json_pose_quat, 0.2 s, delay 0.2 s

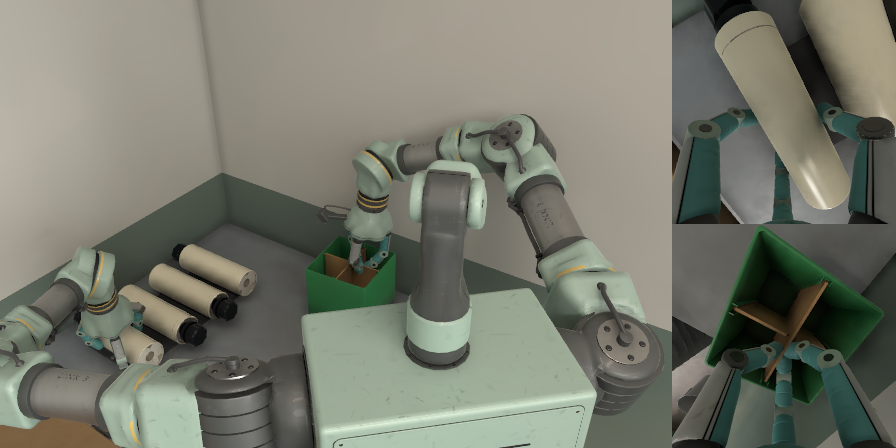R 598 -18 875, 7 12 -99, 78 -63 -2, 0, tips 0 -10 146, 7 3 145, -6 3 146. L 536 477 794, 29 4 -96, 71 -68 19, 67, tips 0 48 146, 31 -22 145, -32 -22 145. Base. Camera -463 166 1676, 83 -10 -54, -14 -99 -3
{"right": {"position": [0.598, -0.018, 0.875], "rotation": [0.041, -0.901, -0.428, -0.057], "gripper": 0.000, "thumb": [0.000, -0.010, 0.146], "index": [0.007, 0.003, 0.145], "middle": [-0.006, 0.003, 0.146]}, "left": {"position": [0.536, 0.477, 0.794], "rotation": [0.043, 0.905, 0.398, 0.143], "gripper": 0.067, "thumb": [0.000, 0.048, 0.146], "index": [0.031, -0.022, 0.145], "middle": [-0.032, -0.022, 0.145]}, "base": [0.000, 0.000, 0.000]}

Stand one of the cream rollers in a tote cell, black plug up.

{"right": {"rotation": [0.041, -0.901, -0.428, -0.058], "thumb": [0.000, -0.005, 0.143], "index": [0.004, 0.000, 0.143], "middle": [-0.003, 0.000, 0.144]}, "left": {"position": [0.537, 0.477, 0.806], "gripper": 0.048, "thumb": [0.000, 0.024, 0.141], "index": [0.019, -0.006, 0.141], "middle": [-0.017, -0.005, 0.140]}}
